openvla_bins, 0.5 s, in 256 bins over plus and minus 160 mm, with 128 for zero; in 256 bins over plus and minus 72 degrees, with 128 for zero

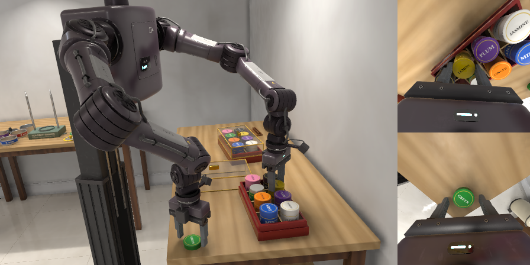R -20 303 915, 7 94 33, 84 12 -52, 72. L 259 170 1052, 7 94 33, -65 29 -70, 53. Base. Camera 613, -7 -94 -33

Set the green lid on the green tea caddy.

129 135 131 128 128 128 75 129 130 129 128 128 128 145 128 128 128
